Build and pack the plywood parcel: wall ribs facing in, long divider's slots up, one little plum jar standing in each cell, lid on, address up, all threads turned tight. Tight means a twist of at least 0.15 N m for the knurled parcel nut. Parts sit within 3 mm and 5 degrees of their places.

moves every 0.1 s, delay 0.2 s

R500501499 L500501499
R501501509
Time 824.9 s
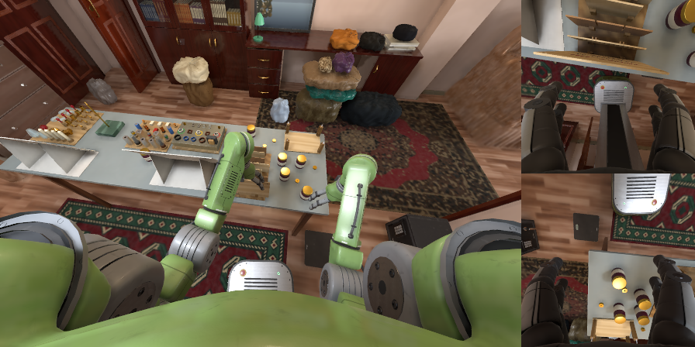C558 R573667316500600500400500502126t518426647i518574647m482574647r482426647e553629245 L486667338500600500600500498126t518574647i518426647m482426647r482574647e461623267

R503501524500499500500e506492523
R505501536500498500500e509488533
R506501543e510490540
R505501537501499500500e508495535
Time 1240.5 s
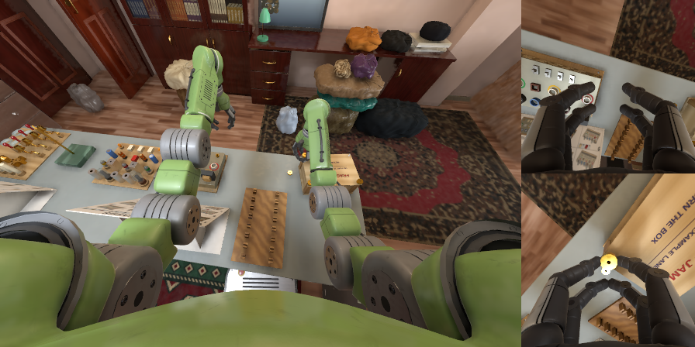C558 R551663373500600500545500411018t518484647i518519647m482506643r482494643e552619297 L462636395500600500599500511038t519527647i518473647m482473646r482527646e458587318

R501501509500563500500
R503501508500563500500
R506501507501563500500
R507501506501563500500e503491507
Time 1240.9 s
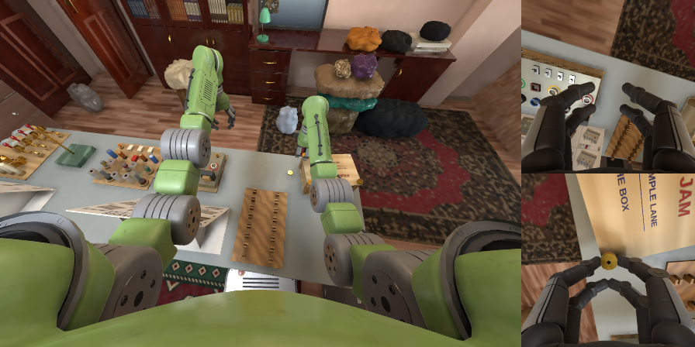C559 R551663377500600500459500409018t518484647i518519647m482506643r482494643e552614300 L462636395500600500599500511038t519527647i518473647m482473646r482527646e458587318

R508501504500563500500
R509501502500563500500
R510501500500563500500
R510501497501563500500
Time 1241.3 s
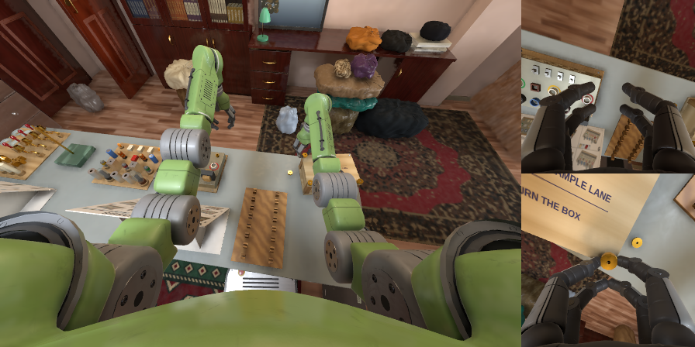C559 R554663379500600500407500464018t518484647i518519647m482506643r482494643e553611302 L462635395500600500599500511038t519527647i518473647m482473646r482527646e458587318

R509501495501563500500
R508501494500562500500
R507501492500563500500
R505501490500563500500e502496494
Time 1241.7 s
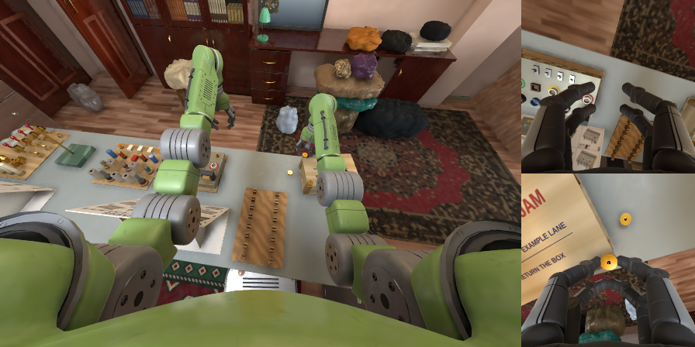C559 R558663378500600500420500560018t518484647i518519647m482506643r482494643e555606300 L462635395500600500599500511038t519527647i518473647m482473646r482527646e458587318

R503501489500563500500
R501501489500563500500
R498501489500563500500
R496501490500563500500
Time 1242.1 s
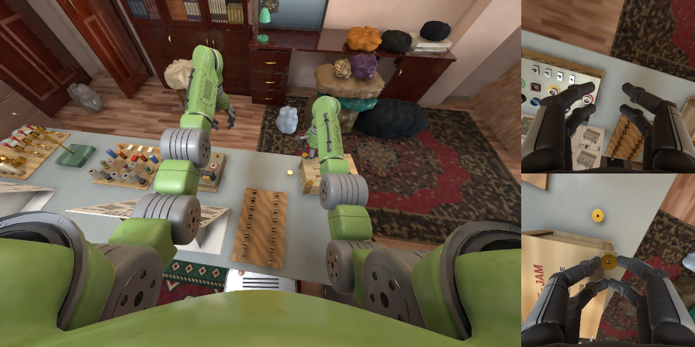C559 R560663375500600500486500599018t518485647i518519647m482506643r482494643e555605297 L462636395500600500599500511038t519527647i518473647m482473646r482527646e458587318

R495501491500563500500e498496495
R493501492500562500500e497500496
R491501494500563500500e497502498
R491501496500563500500e497499500
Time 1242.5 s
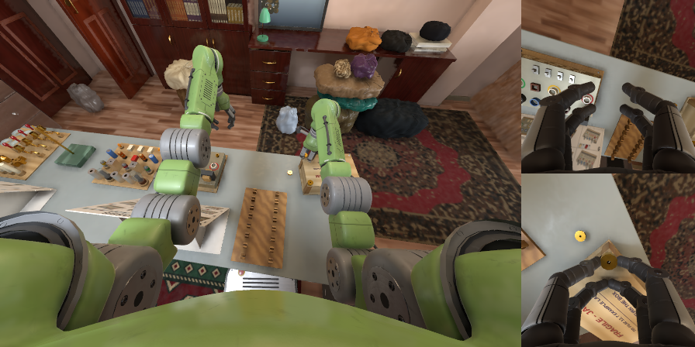C558 R558663371500600500568500573018t518484647i518519647m482506643r482494643e555603294 L462635395500600500599500511038t519527647i518473647m482473646r482527646e458587319

R490501498500563501500e497499502
R491501500500559501500e497497503
R494501500500538500500
R498501499500516500500
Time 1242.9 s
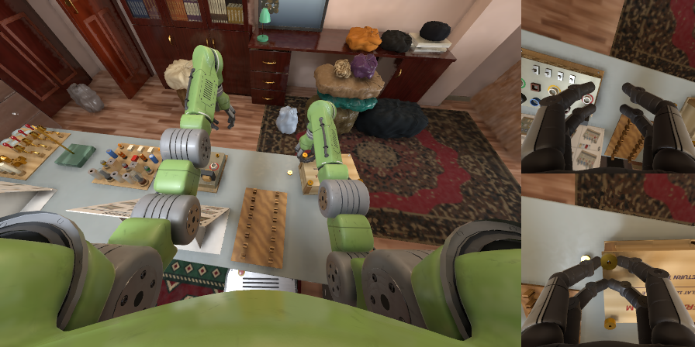C558 R554663370500600500599500483018t518485647i518519647m482506643r482494643e553604292 L462636395500600500599500511038t519527647i518473647m482473646r482527646e458587319

R500501499500503500500
R500501499
Rt500509496i500486495m500495498r500504498
R501500499500498500500t500503499i500495499m500498500r500502500
R502499499500495500500t500499500i500501500m500501500r500499500
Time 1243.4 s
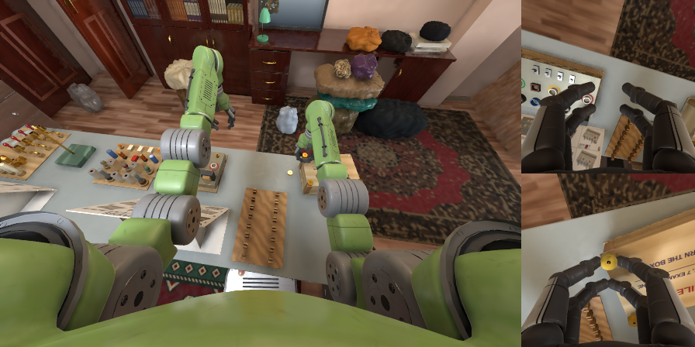C559 R553664370500600500595500470018t518485647i518519647m482506643r482494643e553603292 L462636395500600500599500511038t519527647i518473647m482473646r482527646e458587318

R503498498500491500500t500499500m500501500r500499500
R503498498500485500500t500499500i500502500m500502500r500498500
R505497499500468500500t500499500i500503500m500502500r500498500
R508497499500450500500t500495500i500506500m500508501r500492501
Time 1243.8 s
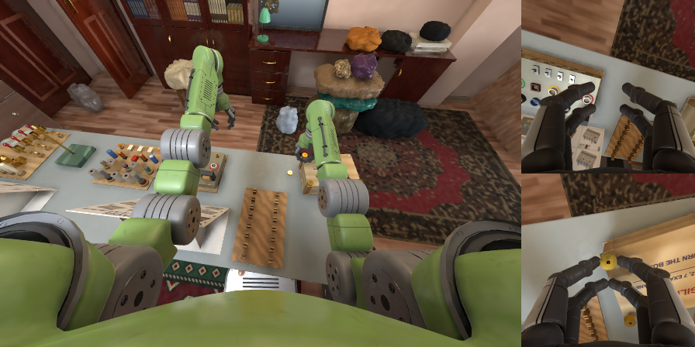C559 R554663370500600500598500479022t518482647i518520647m482507644r482492644e553603292 L462636395500600500599500511038t519527647i518473647m482473646r482527646e458587318

R509498501500440500500t500494499m500512502r500488502
R508501502500438500500t500496499i500502499m500512502r500489502e504509507 Le500496502
R507501505500439500500i500499500m500508502r500492502
R506500506500439500500m500505501r500495501
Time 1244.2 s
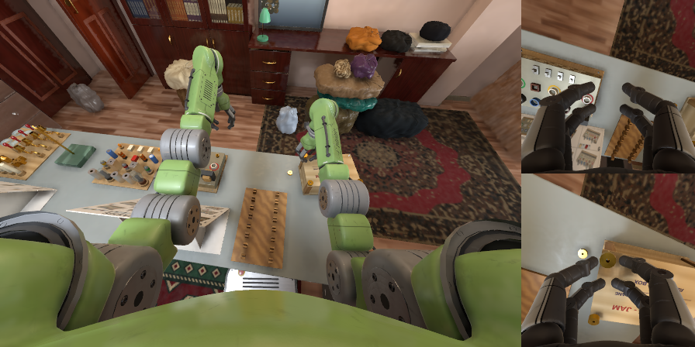C559 R557662370500600500593500537031t518478647i518525647m482514645r482486645e554605293 L462636395500600500599500511038t519527647i518473647m482473646r482527646e458587318

R505499508500439500500i500499500
R503501507500438500500
R500500508501439500500m500501500
R498500508501439500500
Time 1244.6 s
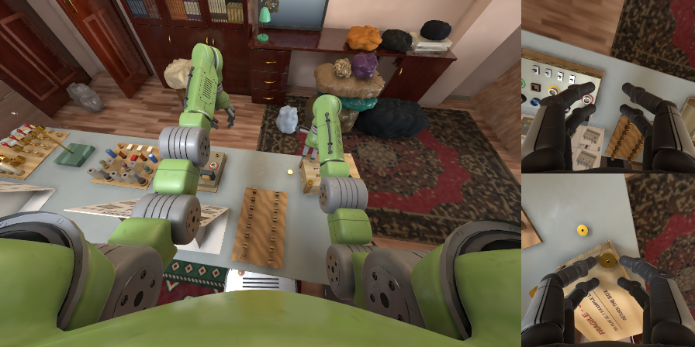C559 R559661373500600500531500595032t518476647i518524647m482522646r482478646e555607296 L462634395500600500599500511038t519527647i518473647m482473646r482527646e458585318

R496501507500439500500
R494501506500439500500
R493500505500439500500
R492500504501439500500
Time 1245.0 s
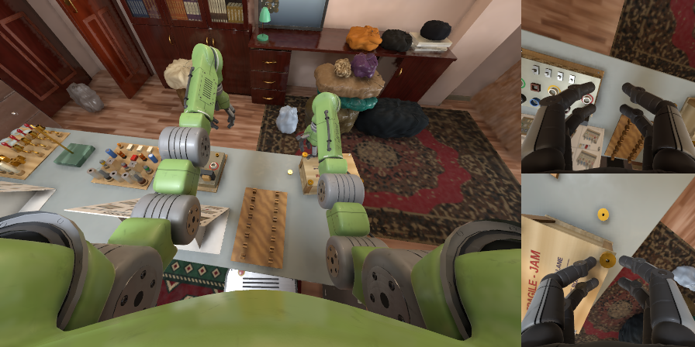C559 R559661377500600500447500585032t518476647i518524647m482523646r482477646e555609300 L462634395500600500599500511038t519527647i518473647m482473646r482527646e458585318

R491500501501439500500
R490500499500438500500
R491501497500438500500
R491501496500439500500
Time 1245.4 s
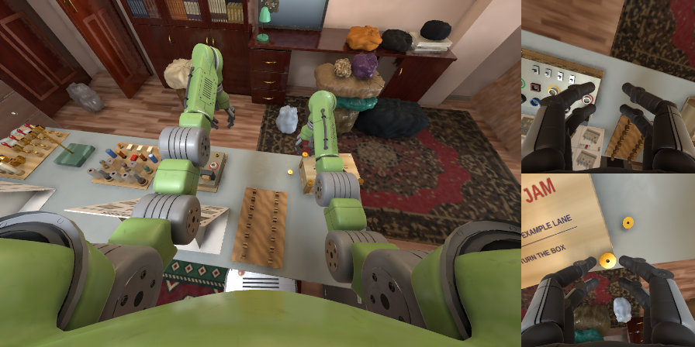C559 R556661379500600500401500515032t518476647i518524647m482523646r482477646e554611301 L462634395500600500599500511038t519527647i518473647m482473646r482527646e458585318

R492501494500439500500
R493500493500438500500
R495500491500439500500
R497500490500439500500
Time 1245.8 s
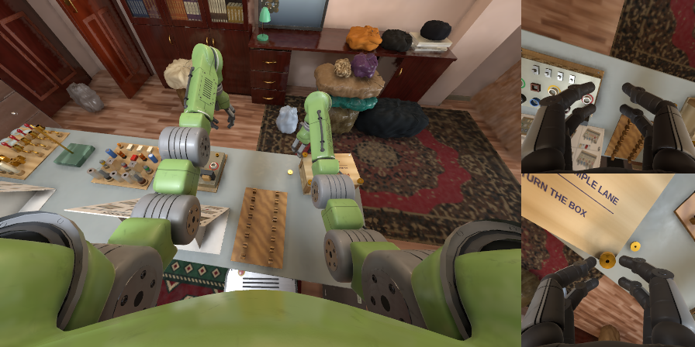C559 R552661378500600500425500433032t518476647i518524647m482523646r482477646e552614301 L462634395500600500599500511038t519527647i518473647m482473646r482527646e458585318

R499501489500439500500
R501501490500439500500
R503503490500439500500
R504506491500443500500
